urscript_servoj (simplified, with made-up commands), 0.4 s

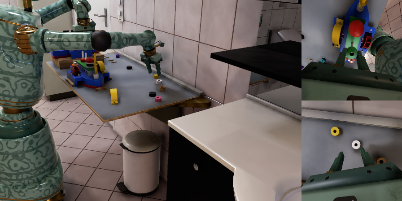R joints 109 31 -100 60 -104 75 -21, 731 -234 841, 30 16 -94, 48 -88 0, 50. L joints 128 8 -90 106 -102 106 -18, 403 -31 962, 1 1 -100, -99 -15 -1, 31. Torso joints 181. Base. Camera 99 -1590 1331, 38 83 -40, 91 -40 2
right: servoj([1.9029, 0.5448, -1.7511, 1.0525, -1.8233, 1.3028, -0.3662])
right: rq_move(138)
left: servoj([2.2424, 0.1402, -1.5754, 1.8486, -1.7781, 1.8477, -0.3096])
left: rq_move(183)
set_torso([0.181])
set_base([0.000, 0.000, 0.0000])

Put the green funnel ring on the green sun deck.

right: servoj([1.8639, 0.4644, -1.7309, 0.8795, -1.8141, 1.2647, -0.3690])
left: servoj([2.2401, 0.1410, -1.5752, 1.8500, -1.7784, 1.8460, -0.3084])
left: rq_move(190)
set_base([0.000, 0.000, -0.0005])
